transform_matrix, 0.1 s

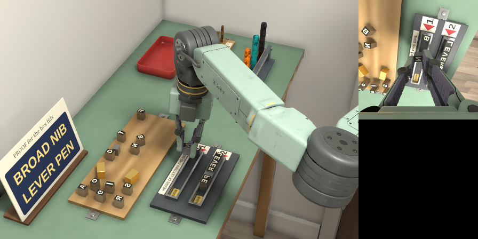R 632 -64 876, 5 -2 -100, -95 29 -6, 16. Base. Camera 753 871 1685, -9 -78 -62, -99 10 1
matrix: -0.292 -0.955 0.052 0.632 -0.956 0.292 -0.023 -0.064 0.007 -0.057 -0.998 0.876; gripper: 0.016
base: 0.000 0.000 0.000

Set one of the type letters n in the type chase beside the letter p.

matrix: -0.411 -0.909 0.067 0.620 -0.911 0.410 -0.033 -0.003 0.002 -0.075 -0.997 0.876; gripper: 0.013
